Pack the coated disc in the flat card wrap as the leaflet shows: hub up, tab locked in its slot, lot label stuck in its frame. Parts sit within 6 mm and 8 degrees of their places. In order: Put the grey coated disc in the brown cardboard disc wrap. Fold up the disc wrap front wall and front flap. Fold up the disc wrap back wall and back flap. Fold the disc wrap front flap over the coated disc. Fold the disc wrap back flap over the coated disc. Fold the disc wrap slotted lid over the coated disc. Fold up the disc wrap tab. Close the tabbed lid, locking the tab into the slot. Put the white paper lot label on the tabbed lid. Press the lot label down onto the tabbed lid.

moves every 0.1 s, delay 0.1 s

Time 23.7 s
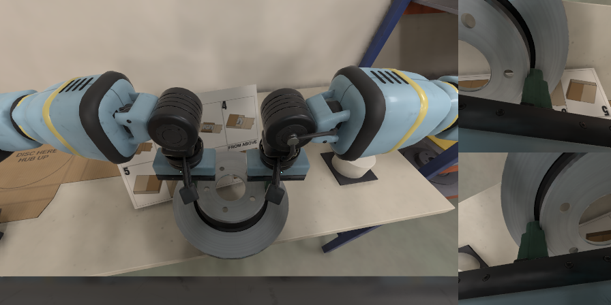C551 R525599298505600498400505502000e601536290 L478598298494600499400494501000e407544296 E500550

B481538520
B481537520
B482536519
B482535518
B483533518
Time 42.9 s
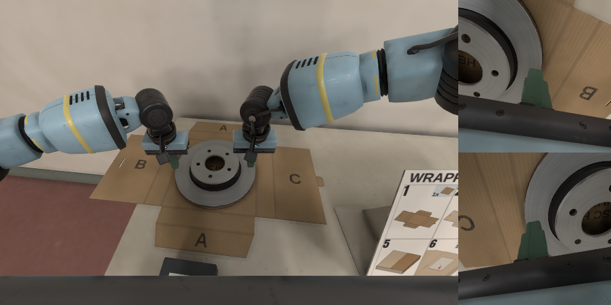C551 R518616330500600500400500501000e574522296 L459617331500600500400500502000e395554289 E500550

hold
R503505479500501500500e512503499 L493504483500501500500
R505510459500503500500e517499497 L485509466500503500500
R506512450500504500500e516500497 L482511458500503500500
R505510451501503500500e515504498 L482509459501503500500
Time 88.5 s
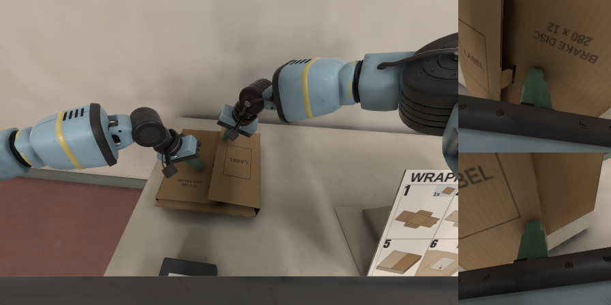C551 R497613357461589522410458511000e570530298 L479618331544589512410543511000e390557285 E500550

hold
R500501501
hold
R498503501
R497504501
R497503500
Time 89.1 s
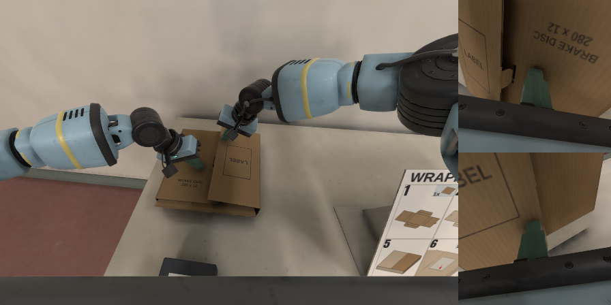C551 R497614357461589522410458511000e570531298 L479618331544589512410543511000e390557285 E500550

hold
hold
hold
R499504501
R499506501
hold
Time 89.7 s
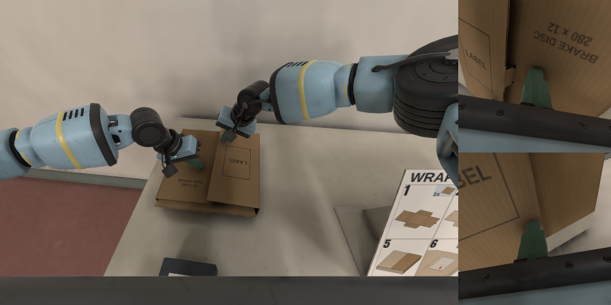C551 R496615357461589522410458511000e569531298 L479618331544589512410543511000e390557285 E500550

hold
R500501500
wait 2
R499503501
R498506501
R498507501
R498506501
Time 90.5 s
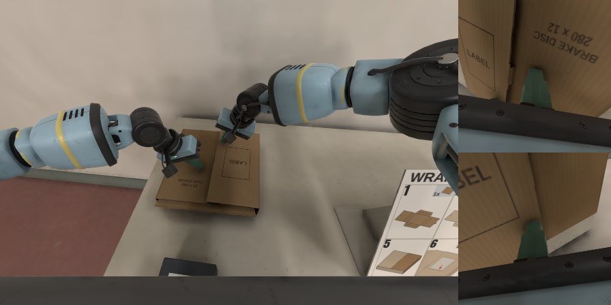C551 R496617357461589522410458511000e568533299 L479618331544589512410543511000e390557285 E500550

R498506501
R498506501
hold
hold
R499504500 L499490498500500501500
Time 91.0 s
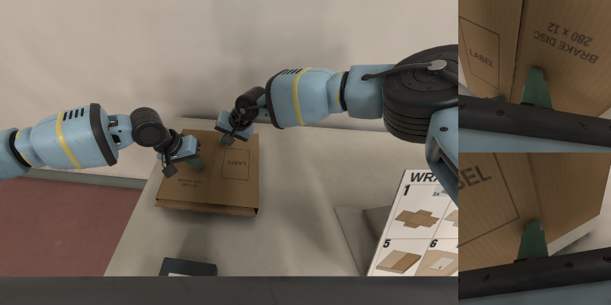C551 R495619357461589522410458511000e567535299 L479618331544589512410543511000e390557285 E500550

L496479492500500503500e495485499
R499504500 L489481477500500507500e489481495
L481493460500500512500e486484492
L478501453500501514500e487488491
L478502452500501515500
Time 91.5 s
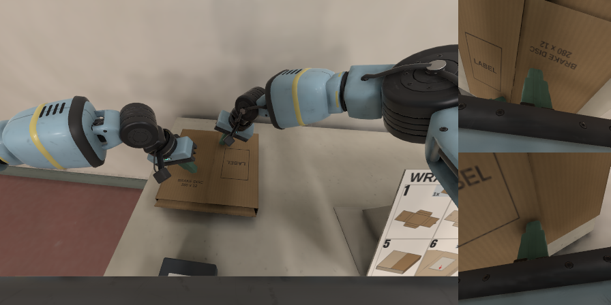C551 R495619357461589522410458511000e567535299 L474612321534593513406533511000e385550283 E500550

L478502451500500515500
L478504451500500515500
L479511456500500514500
L483520464500500512500e503505503
L490531480500500507500e507511504
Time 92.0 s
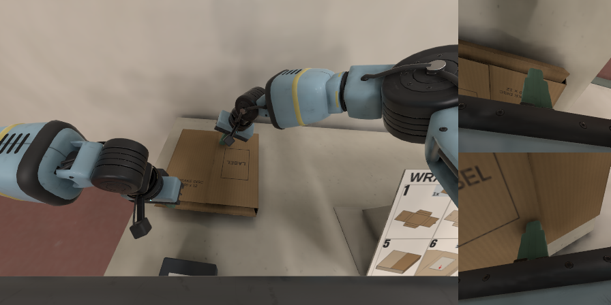C551 R495619358461589522410458511000e567535299 L463614297511598514401509512000e382548281 E500550

L496536497500500503500e506518502
L500526511
L502511520
L502499522
L502493519
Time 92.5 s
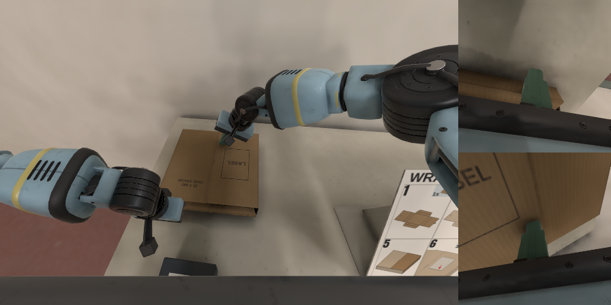C551 R495619358461589522410458511000e567535299 L460628294502599514401500512000e385554282 E500550

L502493515
L501495511
L500497507
hold
hold
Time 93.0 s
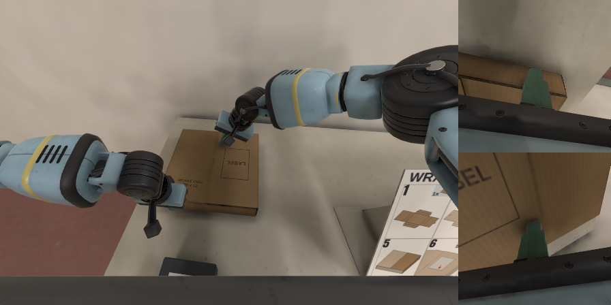C551 R495619358461589523410458511000e567535299 L461626300502599513401500512000e386553284 E500550

hold
L500500504
hold
hold
hold
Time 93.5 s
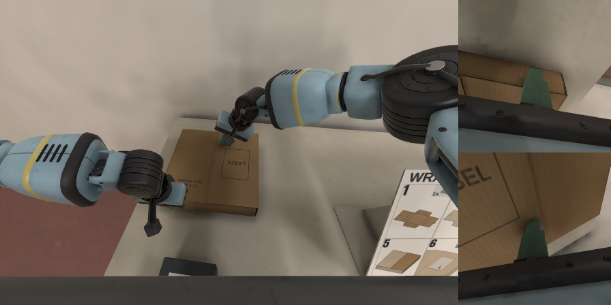C551 R495619358461589523410458511000e567535299 L461625301502599513401500512000e386553283 E500550

hold
hold
R500488500 L499498491500500500532
R503473500 L498492481
R516467499499502500500 L498476482e494486497
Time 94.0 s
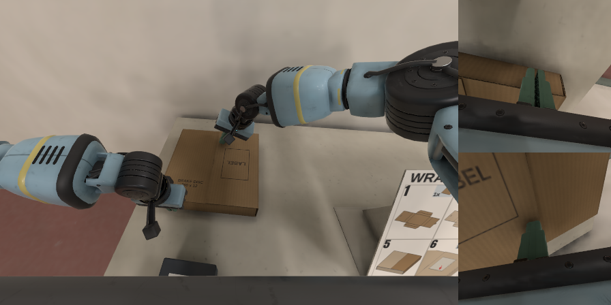C551 R495615357461589522410458511000e568534298 L460624298502599513401500512011e385552283 E500550

R531473495498503500500 L500461491501499499500e494477498
R544482495497504500500 L507459501502494494500e494480496
R552490494496505500500 L513467507503489488500
R554492494496506500500e541488486 L516480511504485485500
R554493494496506500500e538490485 L518492512504483483500
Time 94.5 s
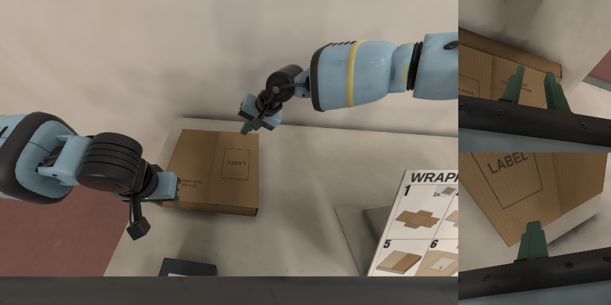C551 R513604355462590521411459518000e584523294 L463608296510598517400509504032e381544280 E500550

R553493494495505500500e541499484 L518497514504483482500
R554494493495505499500e543506482 L518498514505483482500
R554493494496505499500e539504480 L519498514506483482500
R554492494496505500500e534500479 L518498513505483482500
R554493494496505500500e531503480 L517498513505483482500
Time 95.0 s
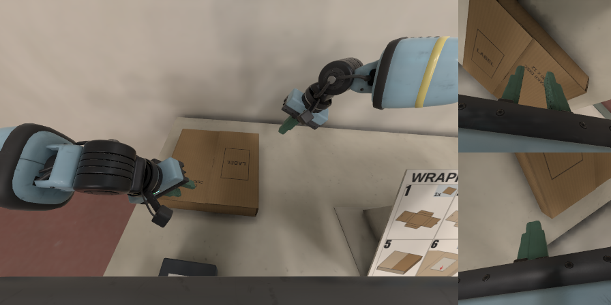C551 R546600351465592518414461531000e606522284 L474605304535588533415545473032e378550277 E500550

R550493494496505499500e530508480 L516497514505482482500
R531496496e519508488 L517497514505482482500
R510499499499501500500 L517497514506483482500
L515497514506483482500
L513497513505484484500
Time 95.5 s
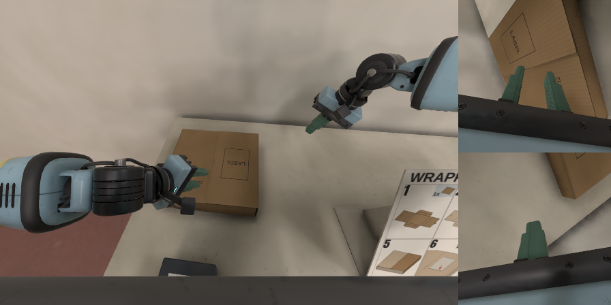C551 R562598348466593516416462538000e618525275 L484603311548569554447572455032e380562276 E500550

L509498508503489490500
L504499503501496496500
L500500500
R500500500
hold
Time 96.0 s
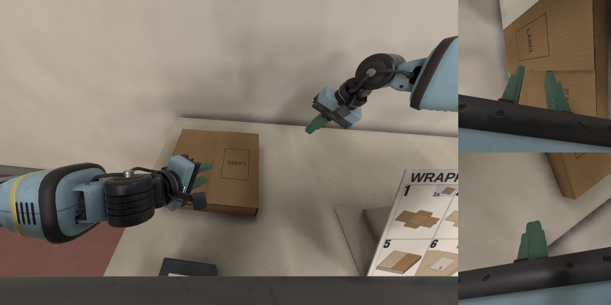C551 R562598348466593516415463538000e618525276 L487602314548561562463579451032e383570276 E500550

hold
B498500502
B491497509
B480494519
B468490529
B459487538
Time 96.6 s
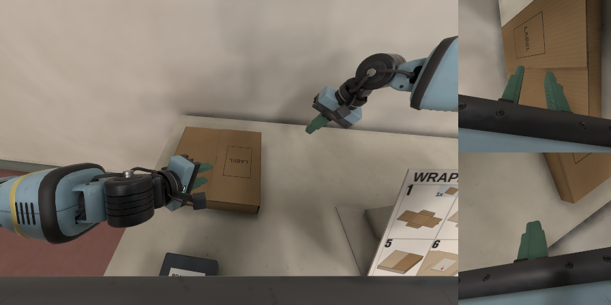C551 R562598348466593515415463538000e618525274 L487603314549562562463579451032e383570274 E500550

B451484545
B445481551
B441479556
B439479558
B438479558
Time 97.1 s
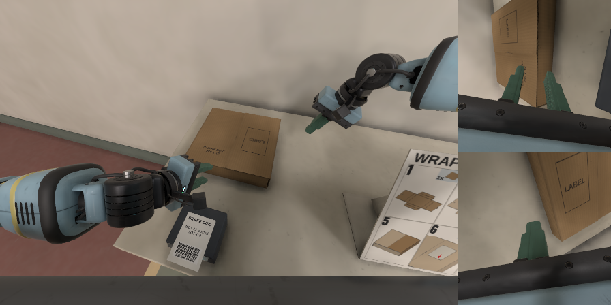C551 R562598348466593516415463538000e618525275 L487602314549561562463579451032e383570275 E500550

B439479557
B442480555
B447481551
B454484544
B462487536
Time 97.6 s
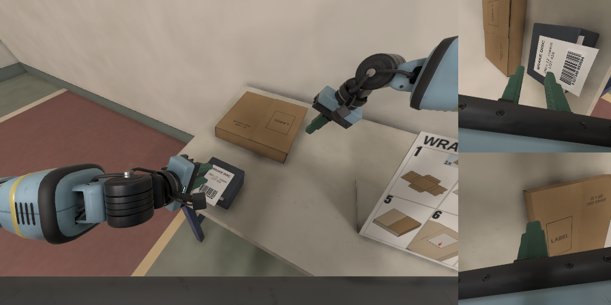C551 R562598349466593516415463538000e617525275 L487602314549561562463579451032e383570271 E500550

B470491528
B480494519
B491497509
hold
hold
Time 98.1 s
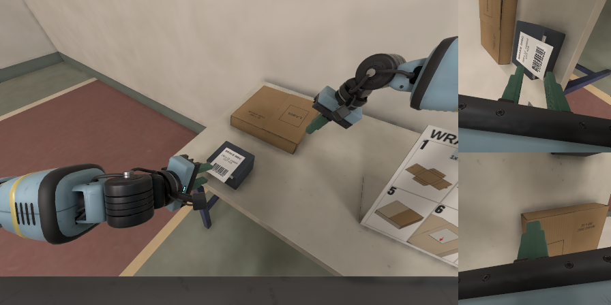C551 R562597349466593516415462538000e618525276 L487602314549561562463579451032e383570277 E500550

hold
hold
hold
hold
hold
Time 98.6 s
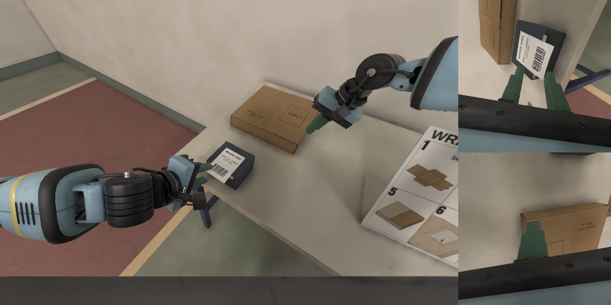C551 R562598348466593516415462538000e618525276 L487602314549561562463579451032e383570276 E500550

L500511501501500499500
L500522502502500499500
L500527502503500499500
L500524502503500498500e500524485
L500515501e500518488
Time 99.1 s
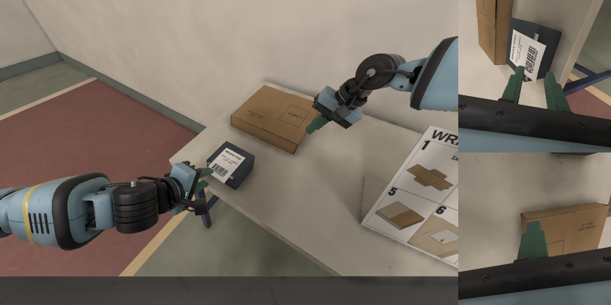C551 R562598348466593516415463538000e618525276 L487610315549559564464581453032e383576273 E500550

hold
hold
L500501500
L500501501
L503503505
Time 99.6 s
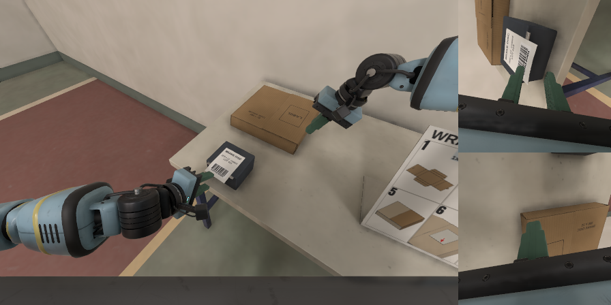C551 R562598348466593516416462538000e618525275 L487613315550558564465582454032e383580270 E500550

L507504509
L509504511
L509502511
L508500510
L507500510
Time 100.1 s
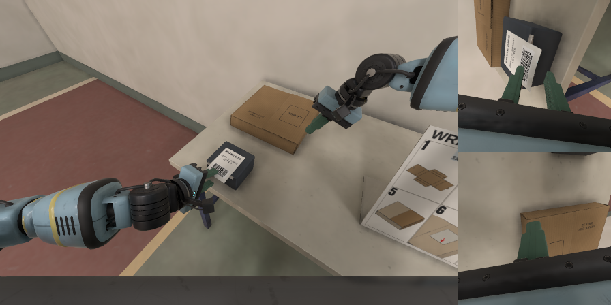C551 R562598348466593516415463538000e618525275 L491615319550558565465582454032e387582272 E500550

L505500506
hold
hold
hold
L500500500500500500468
hold
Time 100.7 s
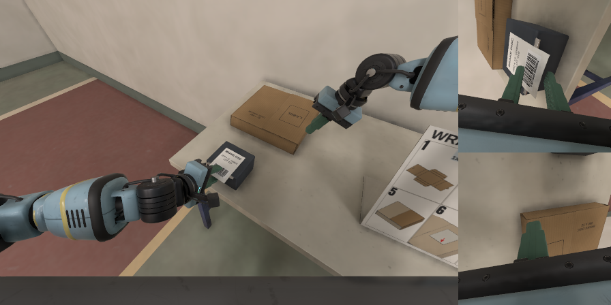C551 R562598348466593516415463538000e618525276 L493615322550558565465582454032e389582274 E500550

hold
hold
hold
hold
hold
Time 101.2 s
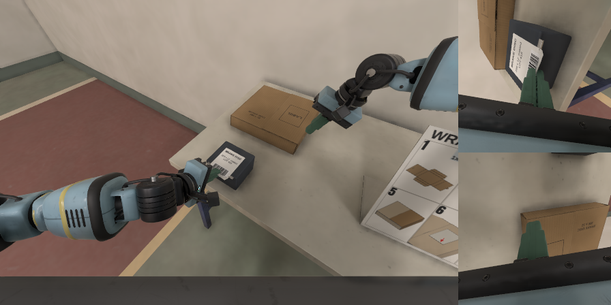C551 R562598348466593516416463538000e618525276 L493614323551556565465583455000e389582274 E500550

hold
L499499500
L500493502e501492506
L503487505e503490509
L506484509e506490511
L508482511e508490512
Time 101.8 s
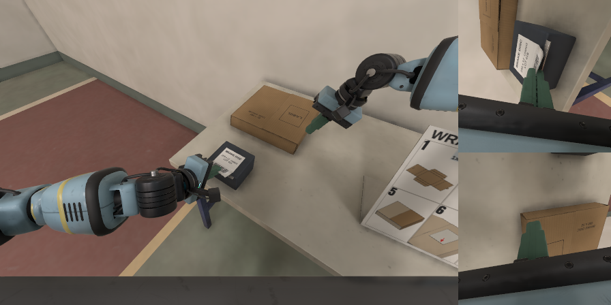C551 R562598348466593516415463538000e618525276 L494610324550558564465582455000e390579276 E500550

L508479511e508489512
L508477511e508488512
L508475512e509487513
L508472511e508485513
L507473510e508485512
